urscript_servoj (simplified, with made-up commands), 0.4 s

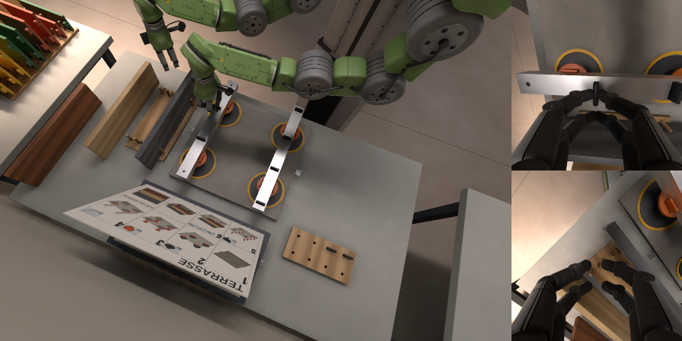R joints 27 -14 67 60 118 150 11, 447 -386 979, 0 -1 -100, 18 98 -1, 13, tips 19 -15 146, 18 15 146, -18 15 146, -18 -15 146. L joints -46 6 62 31 46 -123 -60, 412 -174 943, -4 -5 -100, 87 49 -6, 2, tips 18 7 146, 18 -11 146, -18 -6 145, -18 3 145. Torso joints 790. Base. Camera 634 304 1691, -25 -23 -94, -79 61 6
right: servoj([0.4707, -0.2449, 1.1776, 1.0529, 2.0564, 2.6145, 0.1981])
right: rq_move(228)
right: set_thumb([0.019, -0.015, 0.146])
right: set_index([0.018, 0.015, 0.146])
right: set_middle([-0.018, 0.015, 0.146])
right: set_ring([-0.018, -0.015, 0.146])
left: servoj([-0.8115, 0.1106, 1.0782, 0.5491, 0.8093, -2.1498, -1.0546])
left: rq_move(252)
left: set_thumb([0.018, 0.007, 0.146])
left: set_index([0.018, -0.011, 0.146])
left: set_middle([-0.018, -0.006, 0.145])
left: set_ring([-0.018, 0.003, 0.145])
set_torso([0.790])
set_base([0.000, 0.000, 0.0000])

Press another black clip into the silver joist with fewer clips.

right: servoj([0.4704, -0.2458, 1.1782, 1.0537, 2.0559, 2.6147, 0.1982])
right: rq_move(227)
right: set_thumb([0.019, -0.016, 0.146])
right: set_index([0.018, 0.015, 0.147])
left: servoj([-0.8117, 0.1104, 1.0542, 0.5552, 0.7914, -2.1224, -1.0730])
left: rq_move(255)
left: set_thumb([0.018, -0.018, 0.131])
left: set_index([0.018, 0.027, 0.121])
left: set_middle([-0.018, 0.027, 0.122])
left: set_ring([-0.018, -0.030, 0.121])
set_base([0.000, 0.000, 0.0001])
